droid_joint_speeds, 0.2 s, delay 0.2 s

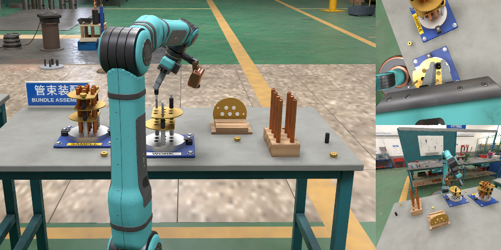R joints 35 -5 103 28 86 81, 558 -223 228, 23 41 -88, 87 -49 0, 14. Base. Camera -1176 277 680, 89 -32 -32, -34 -94 0

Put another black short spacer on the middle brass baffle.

[-0.01, 0.01, 0.17, 0.01, -0.19, -0.10, 1.00, 0.000, 0.000, 0.00]
